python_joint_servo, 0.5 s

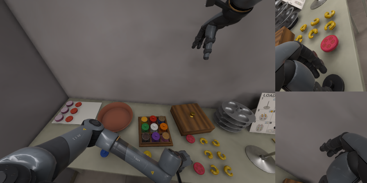R joints 85 70 -40 89 -103 96 -145, 577 -187 578, 0 0 -100, 100 0 0, 96, tips 17 -13 122, 29 106 123, 6 107 125, -18 107 121. L joints 49 14 -100 103 10 -55 61, 295 -202 54, -1 0 -100, -48 88 0, 28, tips 17 -25 124, 25 -69 125, 6 -69 124, -13 -40 66. Torso joints 813. Base. Camera 133 12 725, 73 10 -67, 14 -99 0
right.servo_j([1.477, 1.221, -0.697, 1.555, -1.793, 1.673, -2.532])
right.gripper.move(0.096)
right.move_thumb(0.017, -0.013, 0.122)
right.move_index(0.029, 0.106, 0.123)
right.move_middle(0.006, 0.107, 0.125)
right.move_ring(-0.018, 0.107, 0.121)
left.servo_j([0.850, 0.253, -1.740, 1.795, 0.181, -0.951, 1.072])
left.gripper.move(0.028)
left.move_thumb(0.017, -0.025, 0.124)
left.move_index(0.025, -0.069, 0.125)
left.move_middle(0.006, -0.069, 0.124)
left.move_ring(-0.013, -0.040, 0.066)
torso.move(0.813)
base.move(0.000, 0.000, 0.000)

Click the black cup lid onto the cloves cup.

left.servo_j([0.811, 0.231, -1.758, 1.715, 0.142, -0.899, 1.075])
left.gripper.move(0.015)
left.move_thumb(0.017, -0.031, 0.124)
left.move_index(0.025, -0.062, 0.124)
left.move_middle(0.006, -0.064, 0.125)
left.move_ring(-0.013, -0.040, 0.067)
